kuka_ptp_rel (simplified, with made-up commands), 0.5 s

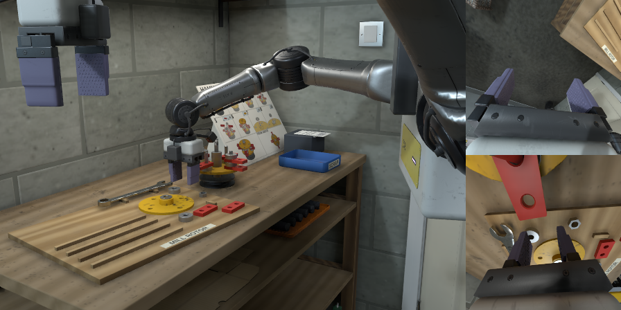R joints 98 42 -116 82 -81 71 -33, 602 -309 55, 0 0 -100, -94 35 0, 46. L joints -32 137 37 91 129 -85 27, 516 347 352, 0 0 -100, 0 -100 0, 94. Torso joints 425. Base. Camera 214 846 404, 21 -95 -23, -98 -21 -1

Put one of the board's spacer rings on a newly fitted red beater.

R: PTP_REL {A1 -1.45, A2 -1.17, A3 1.71, A4 -2.82, A5 0.01, A6 0.72, A7 -18.28}
R: GRIP(42.8)
